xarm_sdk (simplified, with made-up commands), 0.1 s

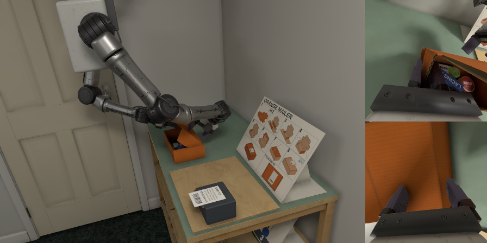R 413 -128 115, -61 42 -67, 74 0 -67, 84. L 320 21 117, 90 3 -44, 5 -100 4, 20. Base. Camera 106 -1311 727, 18 89 -41, 97 -24 -10
right.set_servo_cartesian([412.8, -128.2, 115.3, -135.2, -18.4, 72.9])
right.set_gripper_position(759)
left.set_servo_cartesian([319.5, 21.4, 117.4, 175.3, -63.8, 7.2])
left.set_gripper_position(184)
base.move(0.0, 0.0, 0.0)

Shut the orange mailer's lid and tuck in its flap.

right.set_servo_cartesian([412.0, -128.3, 115.0, -135.5, -18.4, 73.0])
right.set_gripper_position(758)
left.set_servo_cartesian([287.9, 21.5, 131.4, 175.4, -63.8, 6.7])
base.move(0.1, 0.0, 0.0)
